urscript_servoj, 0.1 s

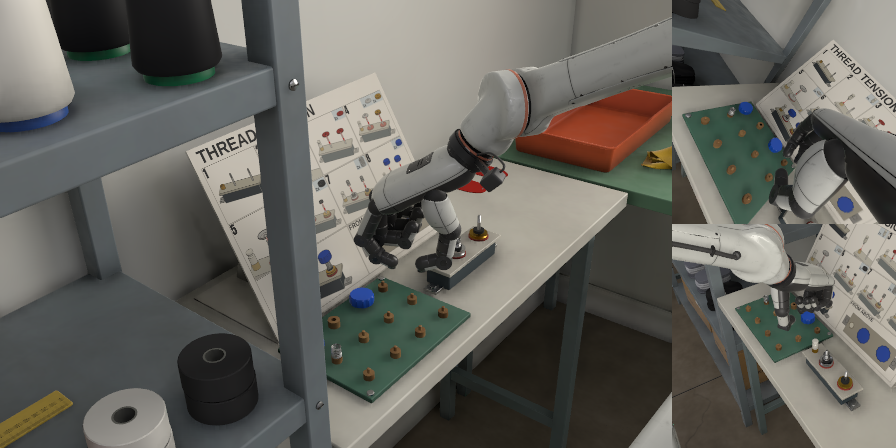R joints -5 -9 127 19 34 -53, 537 112 71, 2 -1 -100, 88 48 1, 11, tips 25 44 155, 25 90 157, 9 62 105, -14 57 94, -30 55 84. Torso joints 304. Base. Camera -41 831 656, 62 -62 -48, -72 -69 -5
servoj([-0.0897, -0.1528, 2.2139, 0.3379, 0.5873, -0.9277])
rq_move(235)
set_thumb([0.025, 0.044, 0.155])
set_index([0.025, 0.090, 0.157])
set_middle([0.009, 0.062, 0.105])
set_ring([-0.014, 0.057, 0.094])
set_little([-0.030, 0.055, 0.084])
set_torso([0.304])
set_base([0.000, 0.000, 0.0000])

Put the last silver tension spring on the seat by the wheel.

servoj([-0.1481, -0.0974, 2.1735, 0.4429, 0.6358, -1.1129])
set_index([0.025, 0.088, 0.156])
set_little([-0.030, 0.056, 0.084])
